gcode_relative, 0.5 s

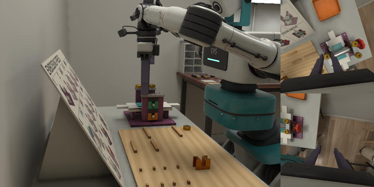R 314 -326 991, 0 0 -100, 1 -100 0, 60. L 407 28 924, 0 -1 -100, -28 -96 1, 31. Base. Camera 602 976 1122, -18 -96 -21, -98 18 2

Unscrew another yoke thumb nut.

T2 G91 G1 X-0.3 Y-0.1 Z0.2 A-0.1 B0.2 C-39.7 S0.0
